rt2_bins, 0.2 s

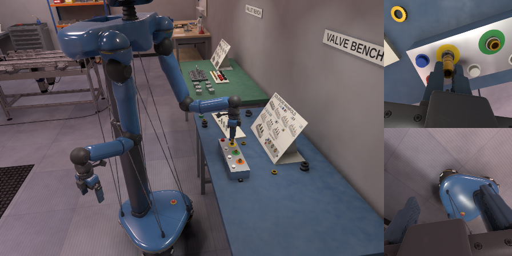R 43 -513 114, 0 0 -100, -99 12 0, 94. L 524 161 126, 0 0 -100, 0 -100 0, 17. Base. Camera 798 -1105 959, -33 79 -52, 93 37 -3

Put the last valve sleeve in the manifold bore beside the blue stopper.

0 128 128 128 128 128 128 0 128 129 124 128 128 128 255 128 128 128
